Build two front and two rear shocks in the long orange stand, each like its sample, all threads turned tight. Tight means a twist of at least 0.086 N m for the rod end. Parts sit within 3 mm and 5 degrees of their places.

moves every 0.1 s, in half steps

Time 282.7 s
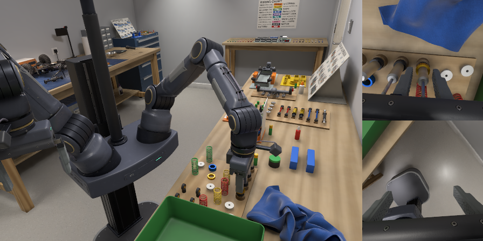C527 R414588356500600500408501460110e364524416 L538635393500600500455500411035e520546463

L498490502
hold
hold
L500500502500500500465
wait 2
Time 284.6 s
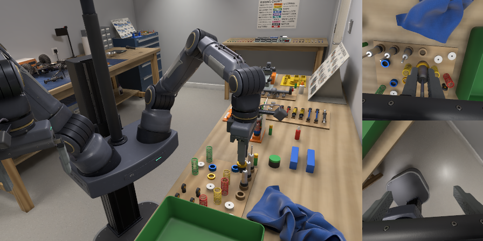C527 R414588356500600500408501460110e364524416 L538607393500600500455500411016e515539467

L507470534
L513480558
L516490582
L520498598
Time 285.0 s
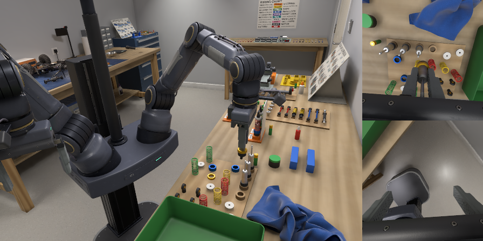C527 R414588356500600500408501460110e364524416 L540602404500600500455500411016e515533478

L522500606
L522498608
L520498602
L522498606
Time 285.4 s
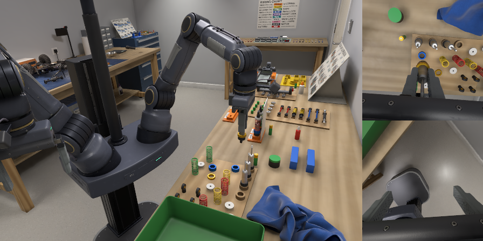C527 R414588356500600500408501460110e364524416 L545603427500600499455500411016e512527496

L522498604
L522498604
L522498606
L522498606
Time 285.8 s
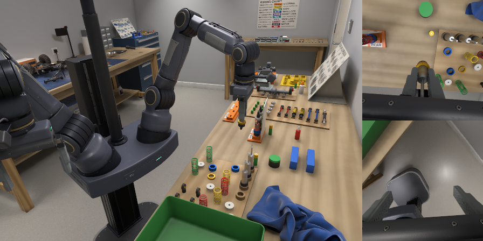C527 R414588356500600500408501460110e364524416 L551602450500600500455500411016e505523511

L522500604
L522500604
L520498606
L520498606
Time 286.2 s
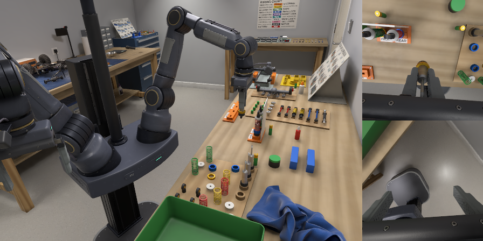C527 R414588356500600500408501460110e364524416 L556603473500600499455500411016e497521520

L522498606
L522498606
L522498602
L522498604502498500500
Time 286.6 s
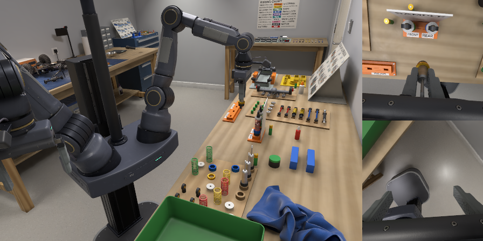C527 R414588356500600500408501460110e364524416 L561603496500600499455499411016e491520524

L520498604
L522500604
L522500606
L522498602
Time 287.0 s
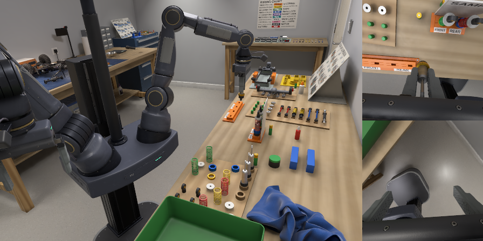C527 R414588356500600500408501460110e364524416 L566603519500600500456500410016e491521524

L520498604
L520500604
L520500602
L522502604
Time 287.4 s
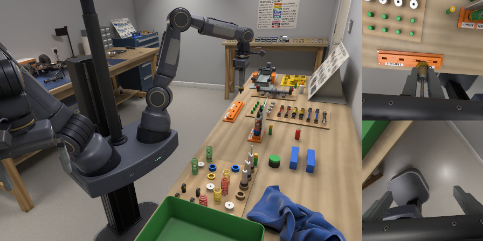C527 R414588356500600500408501460110e364524416 L570603542499600500456500410016e498523524

L522508600
L522518602
L518534594
L516548584
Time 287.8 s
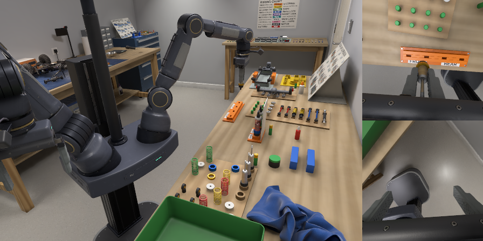C527 R414588356500600500408501460110e364524416 L575607564499600500456500410016e510529526

L513560562
L507568540
L502554518
L498534504e506508512
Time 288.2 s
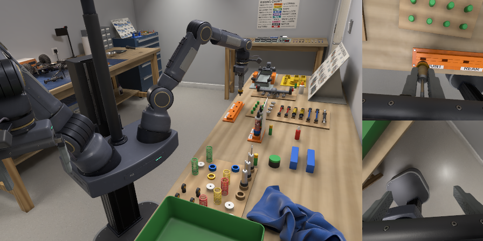C527 R414588356500600500408500460110e364524416 L578621574499600500456500410016e518536530

L498514498
L498504500
hold
hold
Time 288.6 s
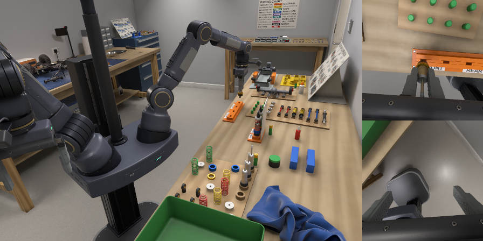C527 R414588356500600500408500460110e364524416 L578623574500600500456500410016e518536531

hold
hold
L496496498
L496496496
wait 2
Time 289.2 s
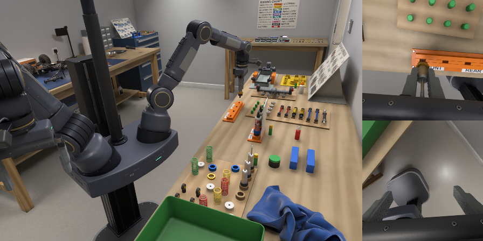C527 R414588356500600500408500460110e364524416 L577623573500600500456500410016e518536531

hold
L494512502
L490524502498498500500
L492532502
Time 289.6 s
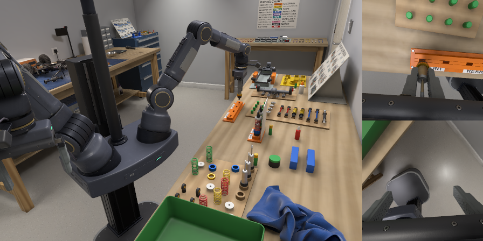C527 R414588356500600500408500460110e364524416 L576626573500600500456499410016e518536531

L496532502
L496530500
L496522500
L498518500
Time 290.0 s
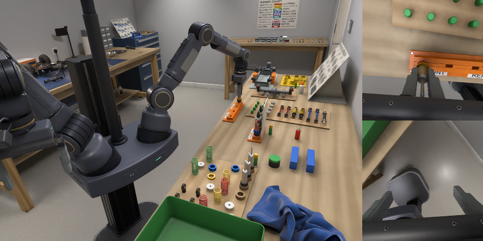C527 R414588356500600500408500460110e364524416 L576633574500600500456500410016e520538532

L498514500
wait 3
L496498500500500500514
hold
hold
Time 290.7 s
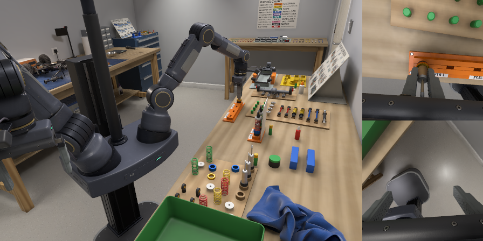C527 R414588356500600500408500460110e364524416 L576634574500600500456500410016e521539532

hold
L498498500
hold
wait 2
L498480500
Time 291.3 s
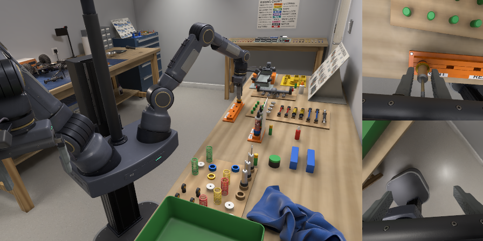C527 R414588356500600500408500460110e364524416 L576634574500600500456499410030e521539532

L498460500
L498438500
L498428498500500500509
L498436496
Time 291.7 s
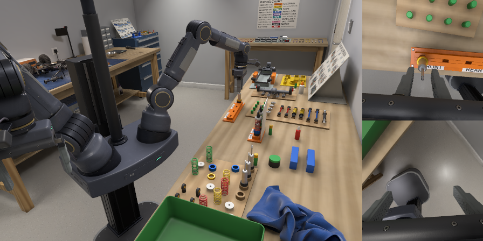C527 R414588356500600500408500460110e364524416 L576622573500600500456500410030e517535531

L494456490
L485472466
L475484440500502500500
L470492419500504500500
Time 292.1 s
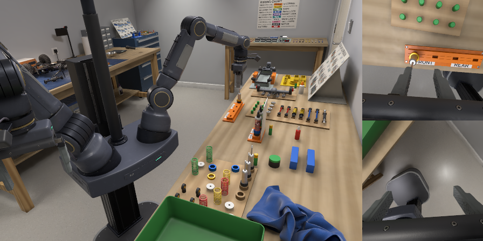C527 R414588356500600500408500460110e364524416 L573615566500600500456500410039e511530528

L464496405500506500500
L462498401500508500500
L462498399500510500500
L462498401500512500500
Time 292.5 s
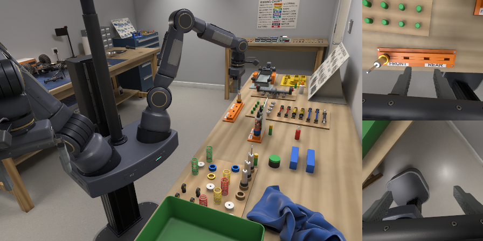C527 R414588356500600500408500460110e364524416 L565615545500600500451500413039e498523524

L460498399500512500500
L462500401498510500500
L462500401498510502500
L462498401500510502500
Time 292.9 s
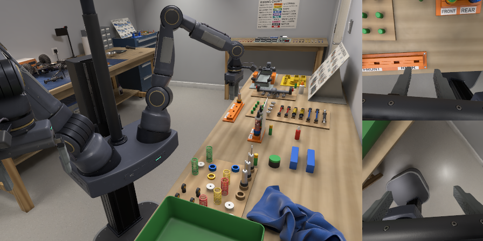C527 R414588356500600500408500460110e364524416 L557615522500600500443500418039e488520525

L462498403500510500500
L462500401498512500500
L462500401498512500500
L462498401498510500500
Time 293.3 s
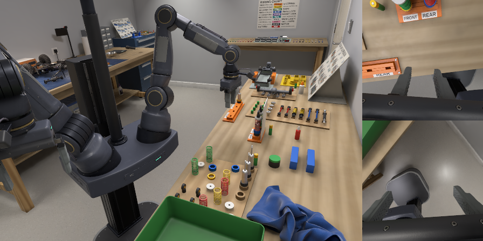C527 R414588356500600500408500460110e364524416 L548615500500600500437500423039e485519526

L464498403500510500500
L462500399500512502500
L462500399498512502500
L462500399498510500500
